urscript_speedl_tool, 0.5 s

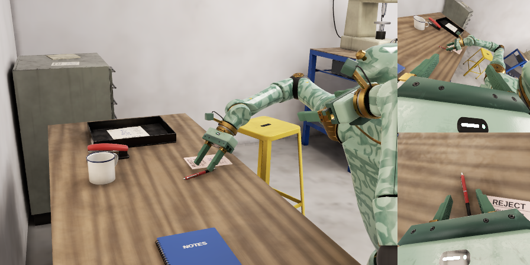R 21 534 1270, -54 71 -44, -63 0 77, 55. L 283 244 931, -44 29 85, 81 -28 51, 110. Camera 569, 0 32 95, 100 -1 0

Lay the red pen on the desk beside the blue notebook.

speedl(in_tool([0.003, 0.004, 0.014, 0.00, 0.00, 0.00]), a=5) # right
rq_move(127) # right
speedl(in_tool([0.000, 0.000, 0.000, 0.00, 0.00, 0.00]), a=5) # left
rq_move(0) # left
